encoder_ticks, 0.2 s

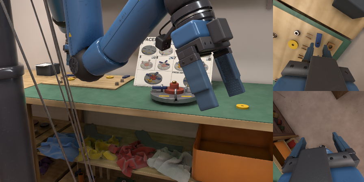R joints 72 -4 135 0 -104 0, 197 -576 224, 14 -43 -89, -95 -31 0, 94. L joints 68 45 41 -8 -85 80, 281 786 97, -12 7 -99, 55 84 0, 33. Torso joints 801. Base. Camera -117 -852 337, 46 85 -26, 88 -48 -1
2869,2007,3584,2050,860,2045,94,2818,2565,2510,1959,1084,2957,33,801,0,0,2048

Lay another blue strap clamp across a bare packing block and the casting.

2868,2013,3589,2049,850,2046,94,2818,2563,2521,1959,1075,2956,33,788,0,0,2048
